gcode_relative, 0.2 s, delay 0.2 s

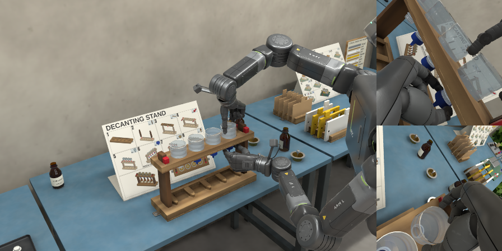R 469 -209 257, 0 0 -100, -25 -97 0, 45, tips 15 6 124, 15 87 126, 6 44 71, -10 40 62, -22 40 56. L 467 -202 167, 54 -84 1, -84 -54 2, 15, tips 16 -25 124, 15 -65 126, 7 -45 63, -11 -43 56, -22 -42 51. Base. Camera 339 1061 910, 20 -87 -45, -98 -20 -4

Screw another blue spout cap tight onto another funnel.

T1 G91 G1 X-0.6 Y1.0 Z1.4 A0.0 B-0.1 C20.5 S44.6
T1 M100 (ring) 0.0 -0.1 1.5
T1 M100 (little) -0.4 0.3 1.1
T2 G91 G1 X0.0 Y0.4 Z0.1 A0.0 B0.0 C0.0 S0.1
